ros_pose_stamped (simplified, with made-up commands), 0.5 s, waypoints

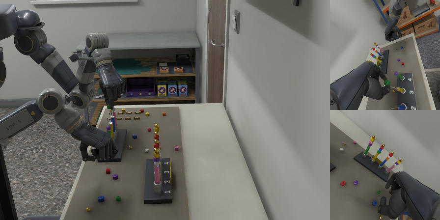R 423 -318 890, 0 0 -100, 100 1 0, 14, tips 17 26 106, 17 68 108, 7 44 74, -10 40 66, -21 39 59. L 418 -28 958, 0 0 -100, -50 86 0, 3, tips 15 -36 124, 15 -64 125, 7 -44 65, -10 -42 58, -21 -41 52. Base. Camera 631 -1271 1462, -1 92 -39, 100 0 -3
right_pose: {position: {x: 0.4234, y: -0.3183, z: 0.8902}, orientation: {x: -0.705, y: -0.710, z: -0.001, w: 0.002}}
right_gripper: {position: 0.0144}
right_thumb: {thumb_x: 0.0175, thumb_y: 0.0264, thumb_z: 0.1064}
right_index: {index_x: 0.0172, index_y: 0.0680, index_z: 0.1080}
right_middle: {middle_x: 0.0065, middle_y: 0.0436, middle_z: 0.0738}
right_ring: {ring_x: -0.0099, ring_y: 0.0401, ring_z: 0.0658}
right_little: {little_x: -0.0214, little_y: 0.0388, little_z: 0.0592}
left_pose: {position: {x: 0.4175, y: -0.0280, z: 0.9579}, orientation: {x: 0.260, y: -0.966, z: 0.001, w: 0.002}}
left_gripper: {position: 0.0032}
left_thumb: {thumb_x: 0.0151, thumb_y: -0.0360, thumb_z: 0.1238}
left_index: {index_x: 0.0151, index_y: -0.0641, index_z: 0.1250}
left_middle: {middle_x: 0.0069, middle_y: -0.0442, middle_z: 0.0648}
left_ring: {ring_x: -0.0104, ring_y: -0.0418, ring_z: 0.0576}
left_little: {little_x: -0.0213, little_y: -0.0408, little_z: 0.0523}
base: {forward: 0.0000, left: 0.0000, turn_left: 0.000}

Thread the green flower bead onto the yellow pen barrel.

right_pose: {position: {x: 0.4232, y: -0.3173, z: 0.8905}, orientation: {x: -0.704, y: -0.710, z: -0.001, w: 0.000}}
right_gripper: {position: 0.0150}
right_thumb: {thumb_x: 0.0175, thumb_y: 0.0265, thumb_z: 0.1064}
right_middle: {middle_x: 0.0065, middle_y: 0.0437, middle_z: 0.0734}
right_ring: {ring_x: -0.0099, ring_y: 0.0400, ring_z: 0.0658}
right_little: {little_x: -0.0211, little_y: 0.0388, little_z: 0.0592}
left_pose: {position: {x: 0.4165, y: -0.0216, z: 0.9404}, orientation: {x: 0.266, y: -0.964, z: 0.002, w: 0.001}}
left_gripper: {position: 0.0000}
left_thumb: {thumb_x: 0.0157, thumb_y: -0.0422, thumb_z: 0.1219}
left_index: {index_x: 0.0159, index_y: -0.0588, index_z: 0.1238}
left_middle: {middle_x: 0.0068, middle_y: -0.0442, middle_z: 0.0655}
left_ring: {ring_x: -0.0097, ring_y: -0.0414, ring_z: 0.0580}
left_little: {little_x: -0.0208, little_y: -0.0408, little_z: 0.0522}
base: {forward: -0.0005, left: 0.0004, turn_left: 0.000}
